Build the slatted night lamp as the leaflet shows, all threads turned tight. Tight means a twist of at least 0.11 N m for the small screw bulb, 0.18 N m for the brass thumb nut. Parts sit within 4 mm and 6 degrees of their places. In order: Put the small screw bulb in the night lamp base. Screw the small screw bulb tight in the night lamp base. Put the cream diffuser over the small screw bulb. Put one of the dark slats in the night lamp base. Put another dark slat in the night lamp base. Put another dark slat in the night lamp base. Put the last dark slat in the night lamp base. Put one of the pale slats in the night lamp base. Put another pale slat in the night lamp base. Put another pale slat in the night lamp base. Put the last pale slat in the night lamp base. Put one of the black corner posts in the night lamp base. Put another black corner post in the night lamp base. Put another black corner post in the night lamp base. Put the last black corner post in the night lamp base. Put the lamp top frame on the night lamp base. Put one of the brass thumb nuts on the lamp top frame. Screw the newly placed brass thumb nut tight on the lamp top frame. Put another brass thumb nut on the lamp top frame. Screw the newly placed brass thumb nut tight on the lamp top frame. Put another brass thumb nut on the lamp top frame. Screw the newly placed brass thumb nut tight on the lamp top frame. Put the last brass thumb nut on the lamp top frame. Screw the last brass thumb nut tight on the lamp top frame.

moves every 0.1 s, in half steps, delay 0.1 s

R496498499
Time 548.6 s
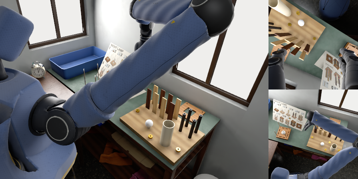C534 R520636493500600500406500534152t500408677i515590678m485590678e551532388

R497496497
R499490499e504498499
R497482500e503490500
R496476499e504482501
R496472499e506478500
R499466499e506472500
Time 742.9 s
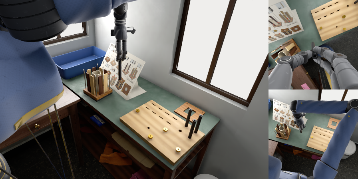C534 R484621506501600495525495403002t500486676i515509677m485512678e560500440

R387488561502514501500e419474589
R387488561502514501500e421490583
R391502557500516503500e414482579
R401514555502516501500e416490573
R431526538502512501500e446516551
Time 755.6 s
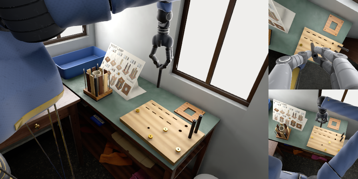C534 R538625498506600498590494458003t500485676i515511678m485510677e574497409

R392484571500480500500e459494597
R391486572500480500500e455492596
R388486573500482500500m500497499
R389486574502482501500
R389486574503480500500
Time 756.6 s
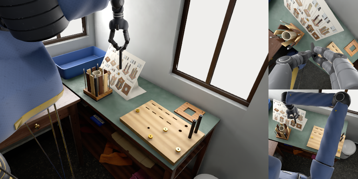C534 R482619537507600501599493491003t500485676i515511678m485510678e544493457

R411516561503480500500
R441526539503484500500i500494498m500495498
R469532518500490500500t500508497i500493497
R489520504502494501500m500494497
R497504500t500505498i500495498m500497498
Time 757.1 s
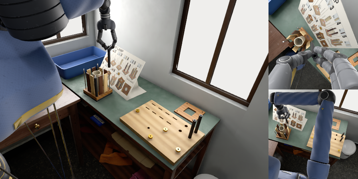C534 R465625548507600501600493505003t500485676i515511678m485510678e528497473

hold
Rm500497499
hold
R494502498
R493506496
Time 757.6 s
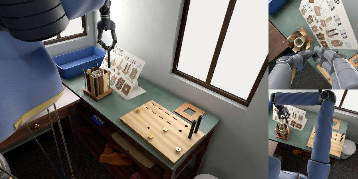C534 R466626549506600503600493506003t500485676i515511678m485511677e528498473

R495506496
R497506497
R498506499
R496506499
R496504499
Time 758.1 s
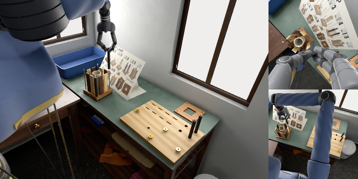C534 R465628548506600503600493506003t500485676i515511678m485511677e528499473

R497504500
R497504500
R496504499
R498502499
hold
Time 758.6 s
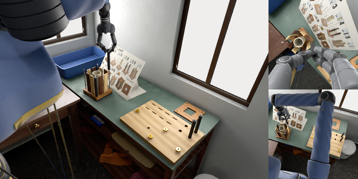C534 R465630548506600503600493506003t500485676i515511678m485511677e528501474

hold
hold
R496522499
R497548500
R497568500
R497578500
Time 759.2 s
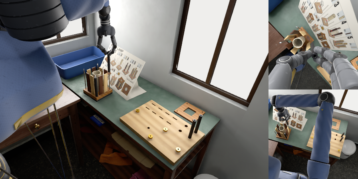C534 R465635548507600503600493506003t500485676i515511678m485511677e528504475

R497582500
R498580499t500507497m500495498e492554512
R497578497i500493497
R496574499t500508497m500494498
R496558499
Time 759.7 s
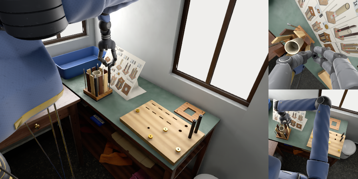C534 R466658548506600502600493506003t500485676i515511678m485510677e526519478

R498538499
R498526499t500507498i500494498m500495498
R497522500t500505498i500495498m500497498
R497512500m500497499
hold
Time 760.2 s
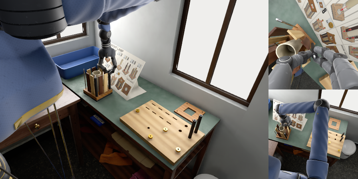C534 R466670548506600503600493506003t500485676i515511678m485510677e524527479

hold
hold
Rt500502499i500500499m500501499
Rt500494500i500508500m500508500
Rt500490500i500513500m500513500
Rt500490501i500513501m500513501
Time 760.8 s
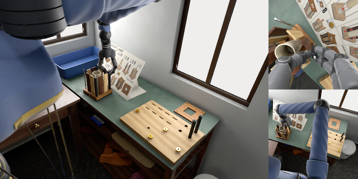C534 R466670548506600503600493506015t500480676i515518678m485517677e524527479

Ri500508501
Ri500503500m500503500
Rm500501500
R497494497
R497470497
R500442497
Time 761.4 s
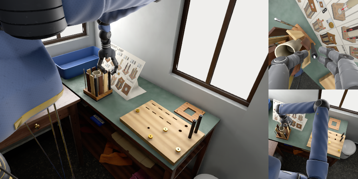C534 R466669548506600503600493506028t500474677i515525678m485525678e524527479

R510416488500502500500
R528404474500508500500
R557432449497522500500
R585470425497534500500
R596498416499538502500e586502421
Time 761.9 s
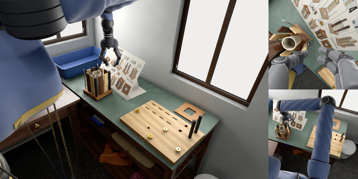C534 R473650542507600503600493498028t500474677i515525678m485525678e534514471

R598508413499538502500e581502417
R595510413497536500500e576508415
R594510412497536500500e577514408
R595506413497538500500
R597508415497536500500
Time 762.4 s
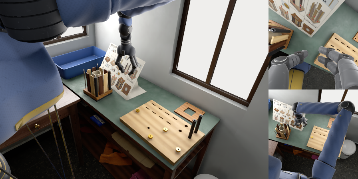C534 R500652518506600500593494464028t500474677i515525678m485525678e557515447

R595512413498536499500
R597508415500536500500e557506393
R597508414500536500500
R597508414498536499500
R597510412497536500500
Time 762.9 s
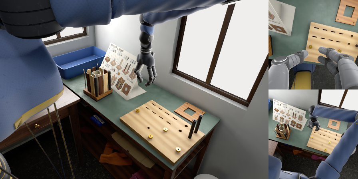C534 R527655495505600498575495434029t500474677i515525678m485525678e574516418

R598508413499538502500
R594508415500536500500e528508387
R595508413498536499500e523504390
R596506416498536499500e517506394
R597508415500536500500
